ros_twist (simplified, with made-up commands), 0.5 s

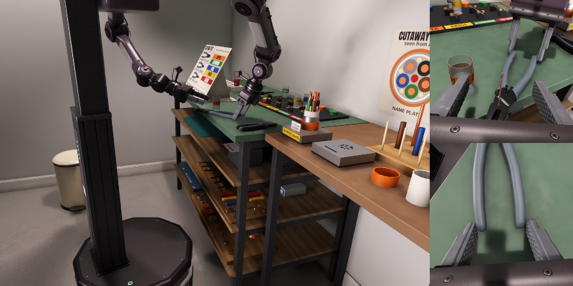R 440 -144 865, -20 38 -90, 88 47 0, 59. L 358 9 909, 70 -65 -30, -68 -73 0, 78. Base. Camera -269 -1113 1187, 49 80 -35, 86 -52 2

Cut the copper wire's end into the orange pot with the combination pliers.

right_twist: {linear: {x: 0.000, y: 0.000, z: 0.000}, angular: {x: 0.00, y: 0.00, z: 0.00}}
right_gripper: {position: 0.052}
left_twist: {linear: {x: 0.002, y: 0.000, z: 0.047}, angular: {x: 0.35, y: 0.27, z: -0.53}}
left_gripper: {position: 0.078}
cmd_vel: {linear: {x: 0.000, y: 0.000}, angular: {z: 0.000}}
